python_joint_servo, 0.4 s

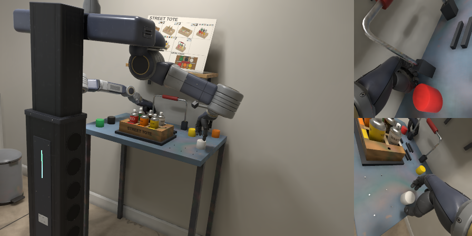R joints 84 74 -101 96 93 -49 -35, 453 -320 69, 0 0 -100, 76 65 0, 60, tips 15 9 124, 24 84 125, 6 84 126, -10 40 66, -22 39 60. L joints 24 58 -73 45 70 -26 -32, 722 131 19, 33 0 -94, -75 61 -26, 9, tips 14 -34 124, 24 -57 126, 7 -59 125, -10 -41 66, -21 -39 60. Torso joints 598. Base. Camera -727 -706 460, 88 39 -25, 43 -90 11
right.servo_j([1.461, 1.286, -1.762, 1.668, 1.625, -0.852, -0.609])
right.gripper.move(0.060)
right.move_thumb(0.015, 0.009, 0.124)
right.move_index(0.024, 0.084, 0.125)
right.move_middle(0.006, 0.084, 0.126)
right.move_ring(-0.010, 0.040, 0.066)
right.move_little(-0.022, 0.039, 0.060)
left.servo_j([0.417, 1.020, -1.279, 0.786, 1.229, -0.457, -0.553])
left.gripper.move(0.009)
left.move_thumb(0.014, -0.034, 0.124)
left.move_index(0.024, -0.057, 0.126)
left.move_middle(0.007, -0.059, 0.125)
left.move_ring(-0.010, -0.041, 0.066)
left.move_little(-0.021, -0.039, 0.060)
torso.move(0.598)
base.move(0.000, 0.000, 0.000)

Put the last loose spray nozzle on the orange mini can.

right.servo_j([1.464, 1.286, -1.763, 1.670, 1.623, -0.851, -0.609])
right.move_index(0.024, 0.085, 0.126)
right.move_middle(0.006, 0.085, 0.126)
left.servo_j([0.468, 1.036, -1.306, 0.866, 1.156, -0.487, -0.444])
left.gripper.move(0.000)
left.move_thumb(0.016, -0.051, 0.119)
left.move_index(0.022, -0.051, 0.123)
left.move_middle(0.005, -0.050, 0.121)
left.move_ring(-0.010, -0.040, 0.061)
left.move_little(-0.020, -0.039, 0.056)
